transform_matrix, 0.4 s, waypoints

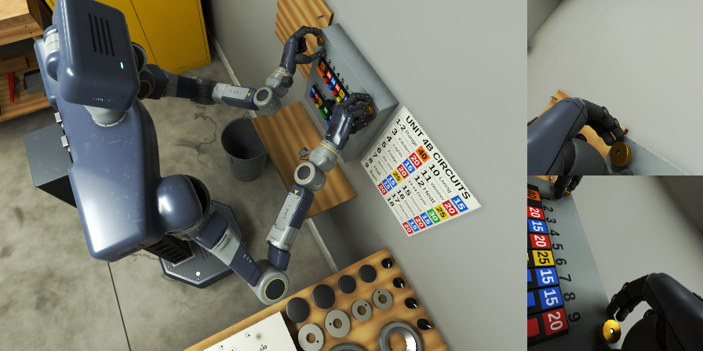R 618 -152 1334, 100 -3 0, 2 70 72, 36, tips 15 22 124, 23 72 125, 6 72 126, -10 41 65, -22 40 58. L 625 115 1332, 100 -3 -1, -3 -85 -52, 36, tips 15 -21 125, 24 -73 125, 7 -72 125, -10 -41 65, -22 -40 58. Base. Camera 141 -443 1989, 20 34 -92, 90 -44 3
right matrix: 0.025 0.020 0.999 0.618 0.716 0.697 -0.032 -0.152 -0.697 0.717 0.003 1.334; gripper: 0.036; thumb: 0.015 0.022 0.124; index: 0.023 0.072 0.125; middle: 0.006 0.072 0.126; ring: -0.010 0.041 0.065; little: -0.022 0.040 0.058
left matrix: -0.007 -0.029 1.000 0.625 -0.525 -0.851 -0.029 0.115 0.851 -0.524 -0.009 1.332; gripper: 0.036; thumb: 0.015 -0.021 0.125; index: 0.024 -0.073 0.125; middle: 0.007 -0.072 0.125; ring: -0.010 -0.041 0.065; little: -0.022 -0.040 0.058
base: 0.000 0.000 0.000

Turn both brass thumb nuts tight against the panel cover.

right matrix: 0.012 0.028 1.000 0.618 0.320 0.947 -0.031 -0.153 -0.947 0.320 0.003 1.335; thumb: 0.016 0.022 0.124; middle: 0.006 0.073 0.125; ring: -0.010 0.041 0.066; little: -0.022 0.040 0.060
left matrix: 0.013 -0.024 1.000 0.626 0.187 -0.982 -0.026 0.113 0.982 0.187 -0.008 1.334; ring: -0.010 -0.040 0.066; little: -0.022 -0.039 0.060
